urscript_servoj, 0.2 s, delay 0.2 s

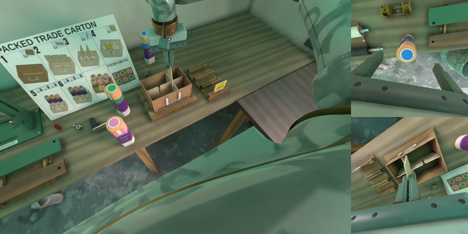R joints 105 39 -107 97 -113 96 -139, 491 -209 214, -3 -3 -100, 26 96 -4, 2. L joints 66 78 -58 68 119 -110 3, 414 631 207, 0 0 -100, -35 -94 0, 110. Torso joints 367. Base. Camera 113 -31 586, 42 -23 -88, -48 -88 0
servoj([1.8284, 0.6883, -1.8731, 1.6849, -1.9761, 1.6817, -2.4173]) # right
rq_move(251) # right
servoj([1.1458, 1.3677, -1.0090, 1.1902, 2.0775, -1.9254, 0.0553]) # left
rq_move(0) # left
set_torso([0.367])
set_base([0.000, 0.000, 0.0000])

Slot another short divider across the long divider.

servoj([1.7948, 0.5770, -1.8806, 1.6327, -1.9569, 1.6352, -2.6089]) # right
rq_move(255) # right
servoj([1.1454, 1.3679, -1.0089, 1.1898, 2.0785, -1.9250, 0.0545]) # left
set_base([0.000, 0.000, 0.0001])
